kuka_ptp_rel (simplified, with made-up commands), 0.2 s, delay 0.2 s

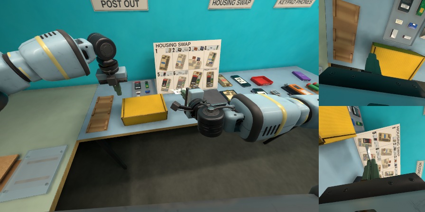R joints 119 43 -106 129 3 -77 9, 578 -134 948, 95 13 -28, 28 3 96, 0. L joints 128 27 -95 75 94 -89 56, 621 170 929, 6 1 -100, 14 -99 0, 0. Torso joints 361. Base. Head -3 47. Camera 210 -4 1262, 68 -4 -73, -5 -100 0

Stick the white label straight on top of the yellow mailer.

R: PTP_REL {A1 -1.70, A2 -8.42, A3 0.50, A4 -3.36, A5 -0.89, A6 -5.53, A7 0.54}
R: GRIP(0.3)
L: GRIP(2.9)
